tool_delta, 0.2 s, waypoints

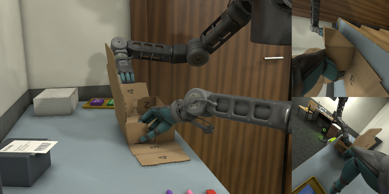R -74 262 1303, 5 99 -16, 24 -17 -96, 96, tips 15 -10 123, 21 104 125, 4 103 125, -13 104 122. L -16 326 918, -74 67 -8, 24 15 -96, 0, tips 15 -42 123, 24 -53 125, 4 -54 124, -12 -54 122. Base. Camera 349, 0 21 98, 100 2 0

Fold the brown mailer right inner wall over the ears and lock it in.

R501524497500500500498t500502501i500497500m500498499r500498500 L512504507488500513500t505470484i496517492m501507496r501505498 B500500500
